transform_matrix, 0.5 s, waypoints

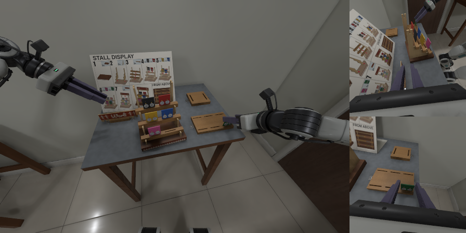R 537 -258 871, 73 16 -66, 21 -98 0, 53. L 545 301 972, 15 -69 -70, -98 -22 0, 20. Base. Head 1 44. Camera 152 1 1250, 72 1 -69, 1 -100 0
right matrix: 0.650 0.213 0.730 0.537 0.139 -0.977 0.161 -0.258 0.747 -0.003 -0.665 0.871; gripper: 0.053
left matrix: 0.158 -0.975 0.154 0.545 -0.686 -0.221 -0.693 0.301 0.710 0.003 -0.704 0.972; gripper: 0.020
base: 0.000 0.000 0.000
head: 0.010 0.767

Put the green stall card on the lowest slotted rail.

right matrix: 0.645 0.213 0.733 0.545 0.143 -0.977 0.158 -0.256 0.750 0.003 -0.661 0.850
left matrix: 0.157 -0.975 0.154 0.544 -0.686 -0.220 -0.693 0.301 0.710 0.003 -0.704 0.972
